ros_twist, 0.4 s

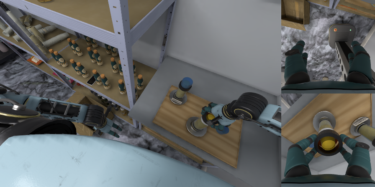R 391 -251 189, 17 -1 -98, 68 72 12, 53, tips 19 -34 130, 19 35 131, -19 36 131, -19 -34 131. L 199 238 82, 0 0 -100, 0 -100 0, 112, tips 19 66 131, 19 -66 131, -19 -66 131, -19 66 131. Base. Camera 116 21 727, 48 16 -86, 31 -95 0

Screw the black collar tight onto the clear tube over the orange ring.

right_twist: {linear: {x: 0.000, y: -0.001, z: -0.011}, angular: {x: 0.01, y: 0.30, z: 0.00}}
right_gripper: {position: 0.038}
right_thumb: {thumb_x: -0.001, thumb_y: -0.001, thumb_z: 0.002}
right_index: {index_x: 0.003, index_y: -0.002, index_z: -0.001}
right_middle: {middle_x: 0.003, middle_y: 0.000, middle_z: 0.001}
right_ring: {ring_x: 0.003, ring_y: 0.000, ring_z: 0.001}
left_twist: {linear: {x: 0.000, y: 0.000, z: 0.000}, angular: {x: 0.00, y: 0.00, z: 0.00}}
left_gripper: {position: 0.112}
left_thumb: {thumb_x: 0.000, thumb_y: 0.000, thumb_z: 0.000}
left_index: {index_x: 0.000, index_y: 0.000, index_z: 0.000}
left_middle: {middle_x: 0.000, middle_y: 0.000, middle_z: 0.000}
left_ring: {ring_x: 0.000, ring_y: 0.000, ring_z: 0.000}
cmd_vel: {linear: {x: 0.000, y: 0.000}, angular: {z: 0.000}}
